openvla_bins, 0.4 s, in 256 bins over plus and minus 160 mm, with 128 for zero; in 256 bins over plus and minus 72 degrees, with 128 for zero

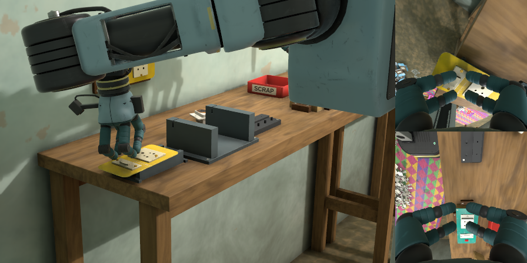R 264 -177 1501, 0 95 31, -79 -19 59, 14, tips 19 -15 109, 19 15 109, -19 15 109, -19 -15 110. L -135 55 1140, 13 95 29, 17 -31 93, 12, tips 19 14 109, 19 -14 109, -19 -14 109, -19 14 109. Base. Camera 434, 0 -95 -31

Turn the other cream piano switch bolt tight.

128 128 128 128 128 128 31 128 128 128 128 128 128 128 128 128 128 128 128 122 125 139 122 51 98 28 128 128 128 128 128 128 128 128 128 128 128 128 128 128 128
